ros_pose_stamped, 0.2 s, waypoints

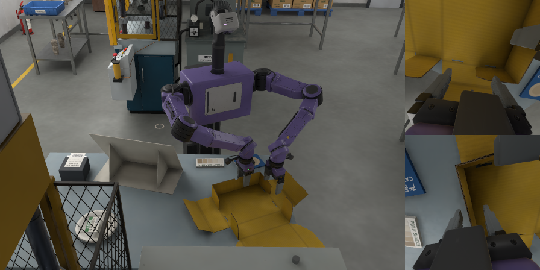R 376 3 879, 0 0 -100, 100 -2 0, 50. L 482 100 905, -1 0 -100, -100 2 1, 93. Base. Camera 1502 -722 2047, -75 34 -56, 40 92 1
right_pose: {position: {x: 0.3764, y: 0.0031, z: 0.8786}, orientation: {x: -0.715, y: -0.699, z: 0.001, w: 0.001}}
right_gripper: {position: 0.0499}
left_pose: {position: {x: 0.4820, y: 0.0999, z: 0.9051}, orientation: {x: 0.699, y: -0.715, z: -0.006, w: 0.003}}
left_gripper: {position: 0.0933}
base: {forward: 0.0000, left: 0.0000, turn_left: 0.000}

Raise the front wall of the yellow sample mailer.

right_pose: {position: {x: 0.3759, y: 0.0031, z: 0.8787}, orientation: {x: -0.715, y: -0.699, z: 0.000, w: 0.001}}
left_pose: {position: {x: 0.4800, y: 0.1006, z: 0.9008}, orientation: {x: 0.700, y: -0.714, z: -0.004, w: 0.000}}
left_gripper: {position: 0.0937}
base: {forward: 0.0000, left: 0.0000, turn_left: 0.001}
